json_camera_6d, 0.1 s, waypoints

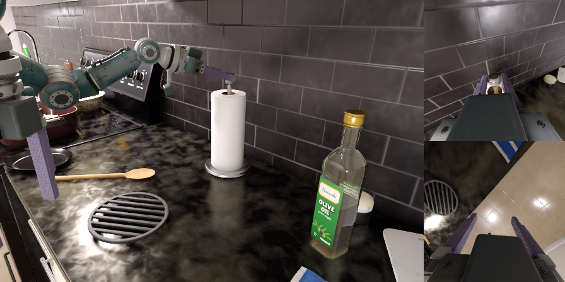R -218 82 333, 0 92 40, -16 39 -91, 80. L 46 -179 800, 88 18 43, 35 37 -86, 31. Camera 436, 0 -92 -39
{"right": {"position": [-0.218, 0.082, 0.333], "rotation": [0.987, 0.061, -0.149, -0.161, 0.391, -0.906], "gripper": 0.080}, "left": {"position": [0.046, -0.179, 0.800], "rotation": [0.311, -0.912, -0.266, 0.348, 0.370, -0.861], "gripper": 0.031}}

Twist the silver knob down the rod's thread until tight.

{"right": {"position": [-0.218, 0.081, 0.333], "rotation": [0.987, 0.061, -0.150, -0.161, 0.390, -0.907], "gripper": 0.080}, "left": {"position": [0.046, -0.177, 0.801], "rotation": [0.339, -0.878, -0.337, 0.109, 0.393, -0.913], "gripper": 0.021}}
